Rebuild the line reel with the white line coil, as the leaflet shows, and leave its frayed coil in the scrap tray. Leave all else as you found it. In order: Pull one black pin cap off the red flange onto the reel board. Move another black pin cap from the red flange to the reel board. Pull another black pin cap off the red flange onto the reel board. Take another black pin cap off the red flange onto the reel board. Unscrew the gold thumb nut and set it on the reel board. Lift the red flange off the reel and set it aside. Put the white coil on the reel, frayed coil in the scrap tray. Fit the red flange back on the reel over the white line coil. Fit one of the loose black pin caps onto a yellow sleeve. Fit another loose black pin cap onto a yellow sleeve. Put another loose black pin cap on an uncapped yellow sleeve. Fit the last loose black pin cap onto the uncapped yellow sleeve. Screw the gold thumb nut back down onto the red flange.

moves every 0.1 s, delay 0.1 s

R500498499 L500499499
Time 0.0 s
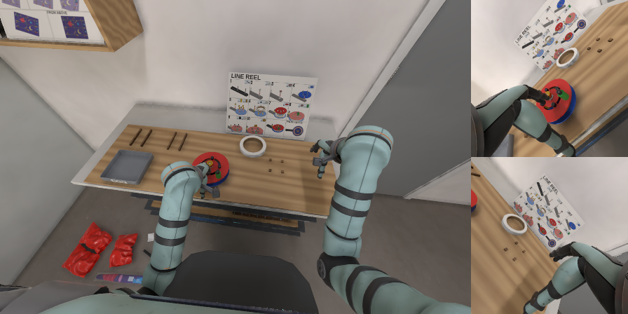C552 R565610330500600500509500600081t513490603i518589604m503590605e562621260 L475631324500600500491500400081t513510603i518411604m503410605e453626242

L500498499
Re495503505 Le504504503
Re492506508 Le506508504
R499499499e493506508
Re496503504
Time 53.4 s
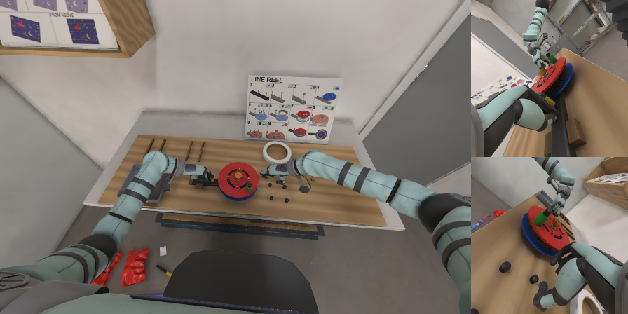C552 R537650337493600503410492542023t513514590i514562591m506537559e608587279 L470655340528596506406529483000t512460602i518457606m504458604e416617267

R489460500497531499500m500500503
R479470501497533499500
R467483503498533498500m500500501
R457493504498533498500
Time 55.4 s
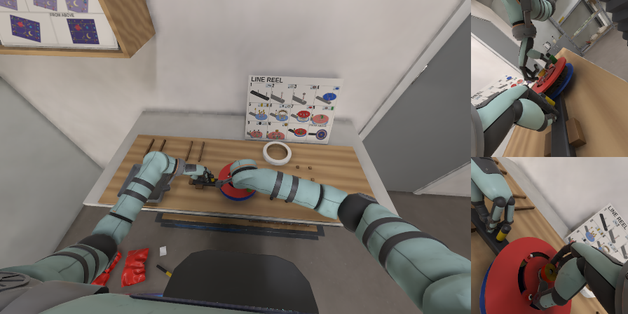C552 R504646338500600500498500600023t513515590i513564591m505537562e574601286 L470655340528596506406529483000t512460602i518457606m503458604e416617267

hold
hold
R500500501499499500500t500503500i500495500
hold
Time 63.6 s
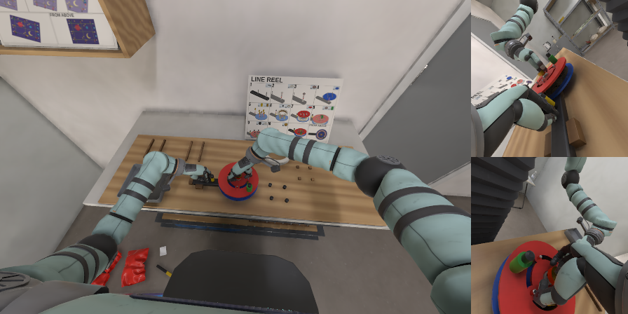C552 R504645334500600500404500472018t514518591i514560591m505536562e579581299 L470655340528596506406529483000t512460602i518457606m504459604e416617267

R497500508i500501500
R500500513
R496500515t496503499
R490500513t495503499
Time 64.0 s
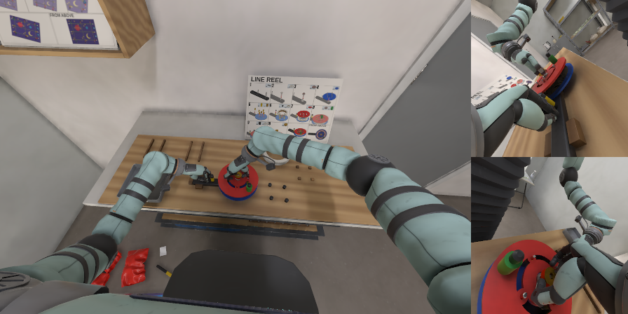C552 R502646337500600500404500472020t517516591i514560591m505536562e574582300 L470655340528596506406529483000t512460602i518457606m504459604e416617268

R489499509t495504498
R505499509t497504498
R523500509
R518500502t501501500
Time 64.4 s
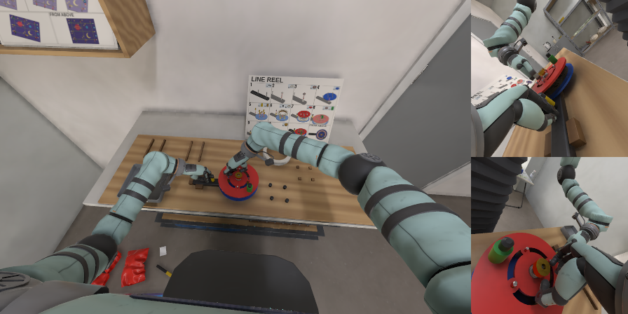C552 R503645341500600500404500472017t512519590i514560591m505536562e571581300 L471655340529596506406529483000t512460602i518457606m504459604e417617267

R503499493t502499501
R500500489
R503500488e513498498
R508500490t500499500e514497497
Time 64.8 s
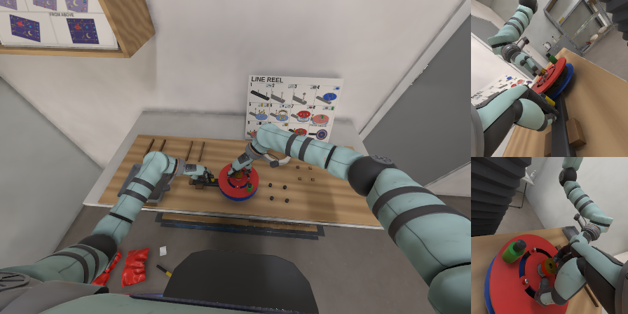C552 R505645338500600500404500472019t514519590i513564592m505536562e576582299 L470655340529596506406529483000t512460602i518457606m504459604e417617267

R509500492i501495499
R493501492
R476501493i500494499
R482499500i500498500
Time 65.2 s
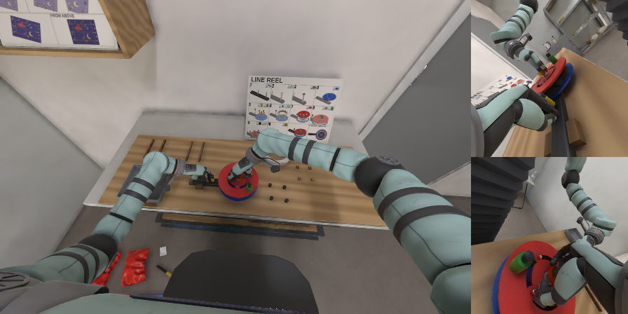C552 R504646334500600500404500472018t514518590i514560591m505536562e579581299 L470655340528596506406529483000t512460602i518457606m504459604e416617267

R497499508i500501500
R499499513
R496500515t496503499
R490500513t495503499
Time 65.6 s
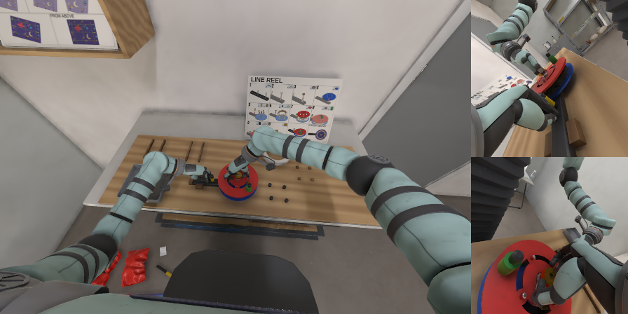C552 R501646337500600500404500472020t517516591i514560591m505536562e574582300 L470655340528596506406529483000t512460602i518458606m504459604e416617268

R488499508t495504498
R498499504
R510500502t500504499
R511500501
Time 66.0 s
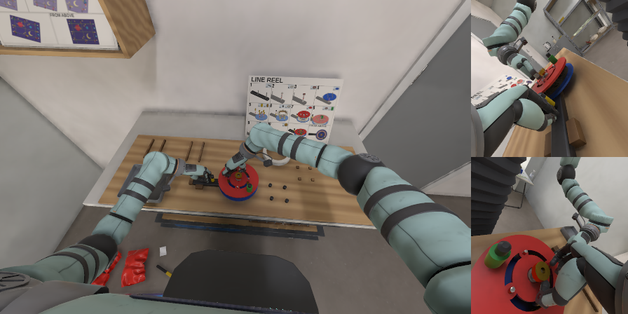C552 R501646340500600500404500472017t511519590i514560591m505536562e570581300 L470655340529596506406529483000t512460602i518457606m504459604e417617267

Rt502501500
Rt502498500
hold
R501499502t501498501
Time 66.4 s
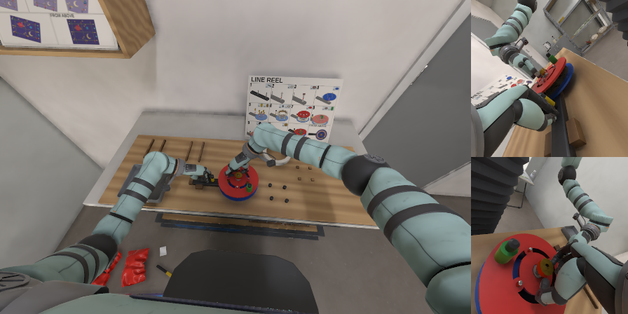C552 R503646340500600500404500472016t513519590i514560591m505536562e572582300 L470655340528596506406529483000t512460602i518457606m504459604e416617267

R507499506
R512500508
R507500501
R499500493i500499500
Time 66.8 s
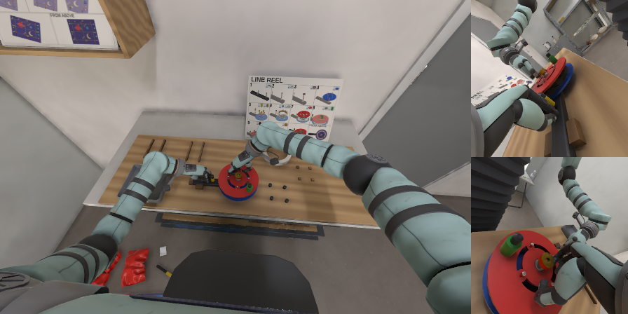C552 R506646342500600500404500472019t514518591i514562592m505536562e573581300 L470655340528596506406529483000t512460602i518457606m504459604e417617267

R499500489
R503500487i501497500e513498498
R509500489
R509500493i501495499
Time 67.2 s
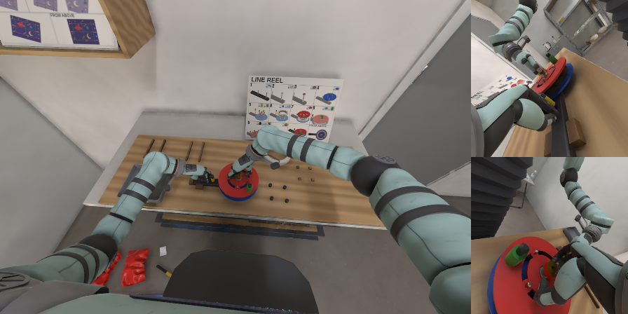C552 R506645337500600501404501472020t514518591i513564592m505536562e577581299 L470655340529596506406529483000t512460602i518457606m504459604e417617267

R492501493
R476500493i500494498
R483499500i500498500
R497499508i500501500
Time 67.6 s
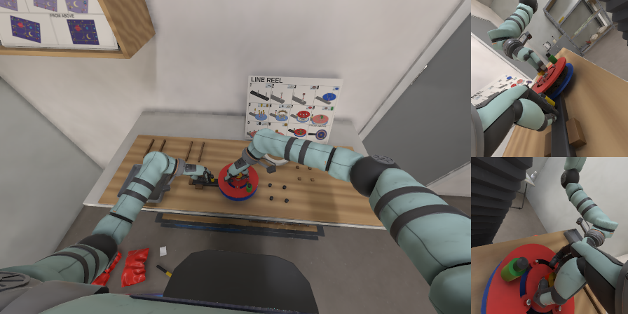C552 R501646334501600500404501472019t515516591i514559591m505536562e577581299 L470655340528596506406529483000t512460602i518457606m504459604e416617267

R499500513
R496500515t496503499
R490500512t495504498
R489500509t495504498
